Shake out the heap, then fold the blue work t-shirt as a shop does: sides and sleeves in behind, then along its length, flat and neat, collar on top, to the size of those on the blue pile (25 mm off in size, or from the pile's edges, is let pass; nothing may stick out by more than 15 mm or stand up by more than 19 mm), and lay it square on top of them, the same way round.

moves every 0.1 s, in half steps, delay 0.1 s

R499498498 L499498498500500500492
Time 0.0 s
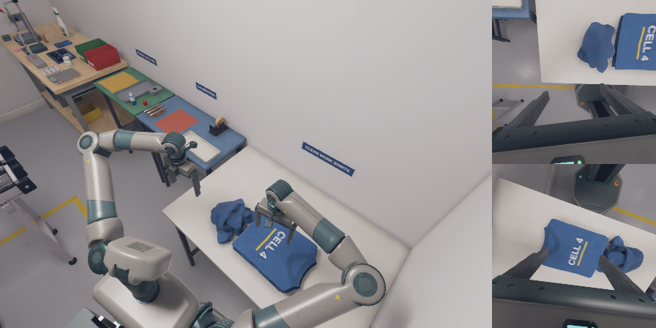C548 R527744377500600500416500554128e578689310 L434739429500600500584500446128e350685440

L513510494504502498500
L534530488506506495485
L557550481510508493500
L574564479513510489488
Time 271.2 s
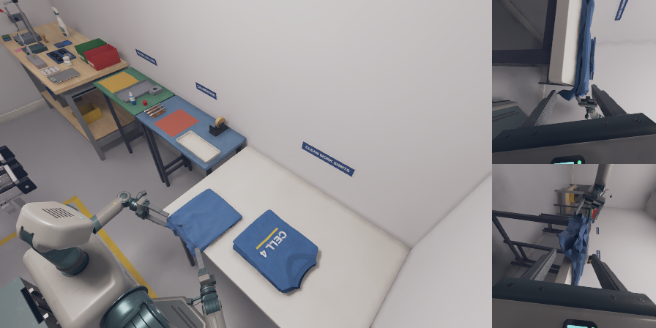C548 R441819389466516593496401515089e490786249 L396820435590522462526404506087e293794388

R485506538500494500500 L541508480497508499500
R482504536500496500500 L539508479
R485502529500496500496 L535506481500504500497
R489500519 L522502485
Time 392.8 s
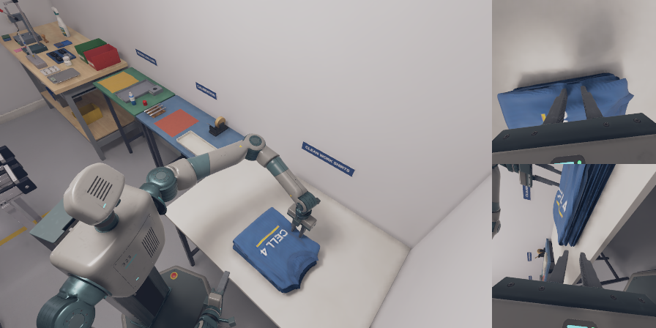C548 R479799356524539589490592462029e408785232 L563803408500600500571500429035e507713468

hold
L497476499
L502452495
L515442481
L530448465
L546466449
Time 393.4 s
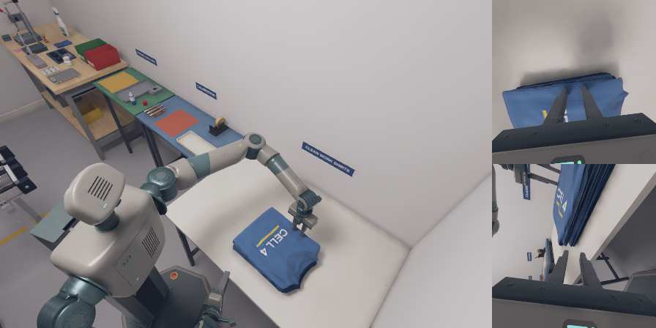C548 R479799356524539589490592462029e408785232 L564798407500600500571500429035e507711468

L557482439
L557500439
L548514448
L530522465
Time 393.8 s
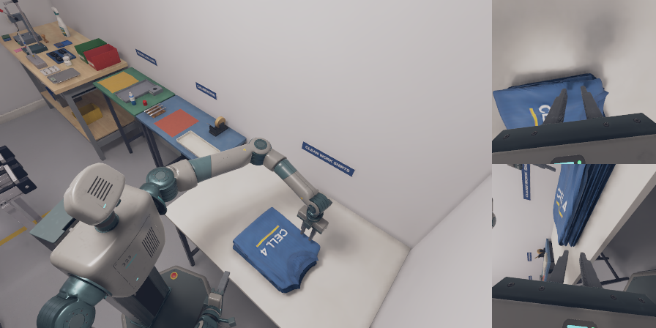C548 R479799356524539589490592462029e408785232 L573794398499600500571500429035e514710457

L514524482
L504526494
L498528496
L499528498
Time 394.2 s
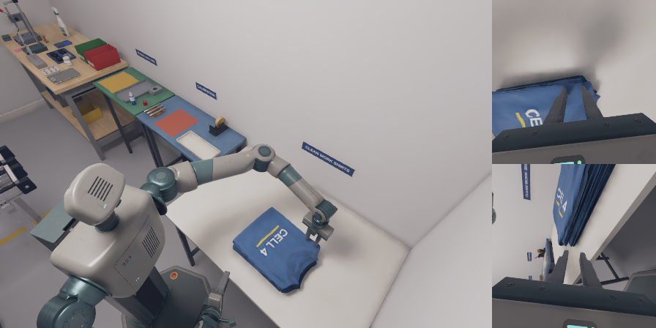C548 R479799356524539589490592462029e408785232 L578798393499600500571500429035e517713451

L499526498
L499516498500500500497
L497502499500500500490
L496474497499500498490
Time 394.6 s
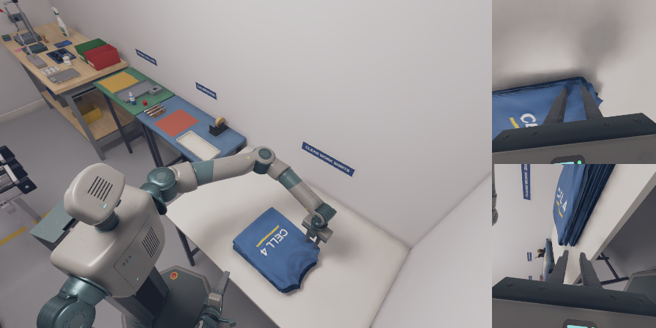C548 R479799356524539589490592462029e408785232 L578803393499600500571500429035e517715450

L490448494500500500509e500472504
L470426475e502462504
L446422453e503462501
L425440432e502472499
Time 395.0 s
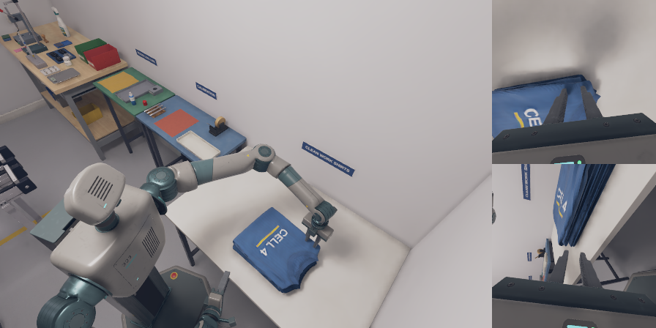C548 R479799356524539589490592462029e408785232 L577797392500600500571500429034e517712451

L413462422
L408480416500500500500
L404488413
L401492412
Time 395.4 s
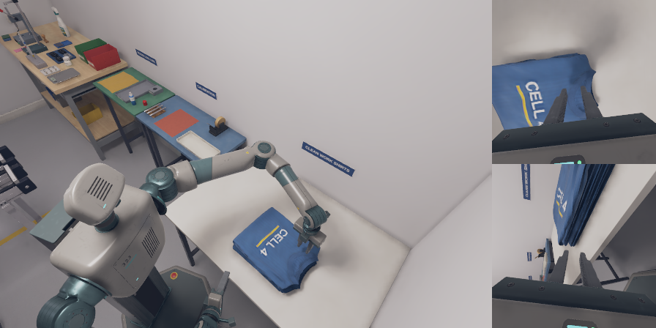C548 R479799356524539589490592462029e408785232 L563789379500600500571500429034e518708450

L401494412
L403500412
L409508415e519506444
L421518425
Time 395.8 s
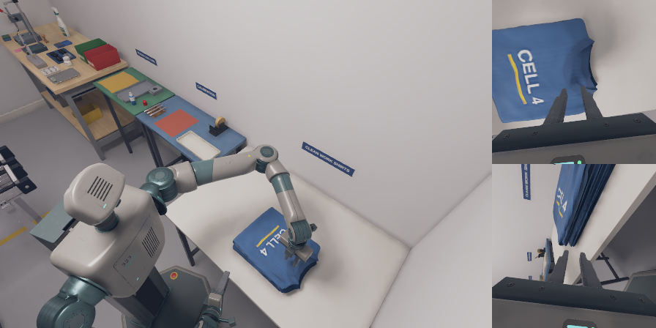C548 R479799356524539589491592462029e408785232 L547788364500600500571500429034e520708444

L434526439
L457520461
hold
hold
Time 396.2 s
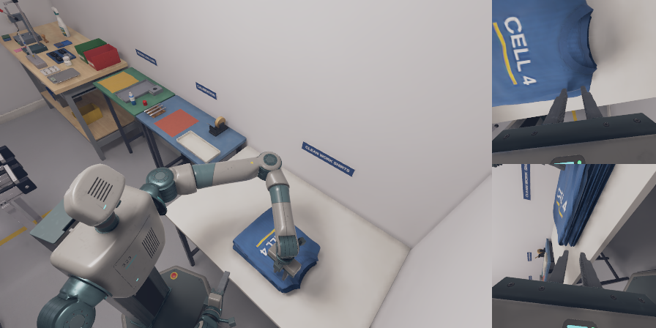C548 R479799356524539589490592462029e408786232 L535792353500600500571500429034e523710436

hold
hold
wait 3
L498500501
hold
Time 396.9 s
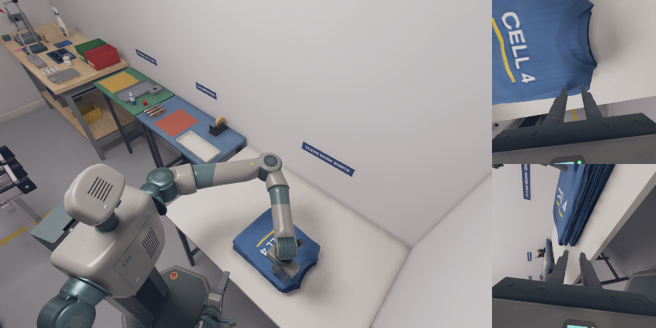C548 R479799356524539589490592462029e408786232 L535792352500600500571500429034e523710435

hold
L500498500
hold
L498498501
hold
L499502498
L503508496
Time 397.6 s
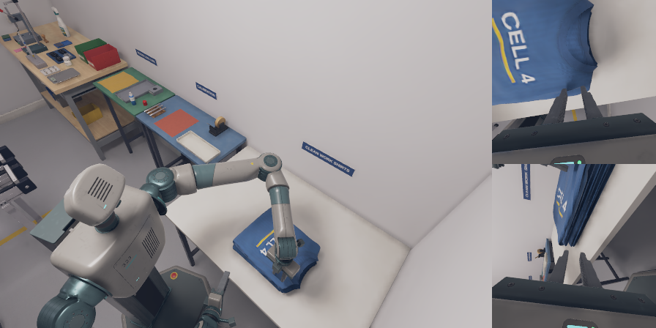C548 R479799356524539589490592462029e408786232 L535793352500600500571500429034e523711435

L504516494
L504522494
L501524493
L498526496
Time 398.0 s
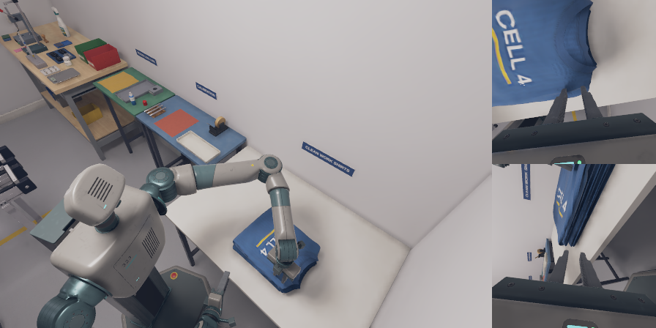C548 R479799356524539589490592462029e408786232 L536796351500600500571500429034e523712434

L496526497
L496528497
L499526498
L497524499
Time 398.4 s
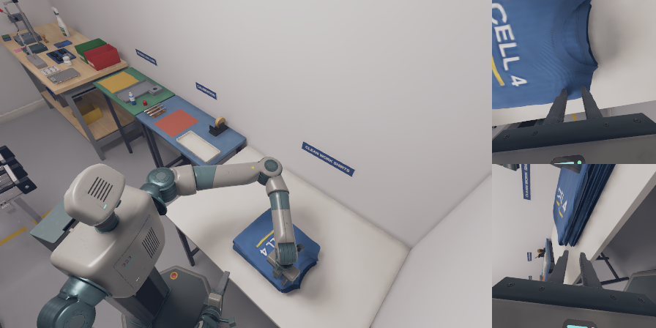C548 R479799356524539589490592462029e408786232 L536801351500600500571500429034e523715433

L497518499
L497512499
hold
hold
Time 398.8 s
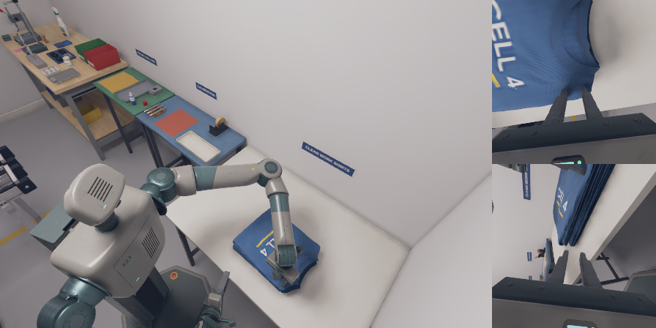C548 R479799356524539589490592462029e408786232 L536803351500600500571500429034e523717433

L497486499
L497458499
L497432504
L497418508
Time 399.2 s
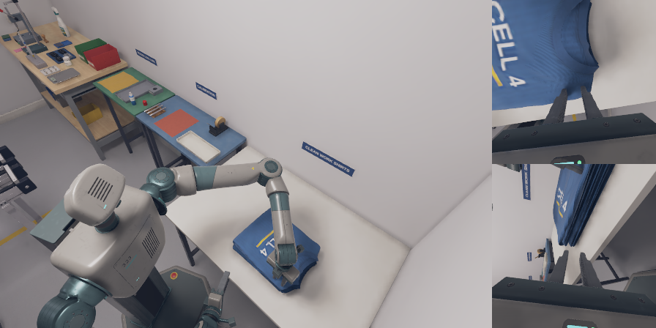C548 R479800356524539589490592462029e408786232 L536800351500600500571500429034e523716433

L495430509
L496456506
hold
hold
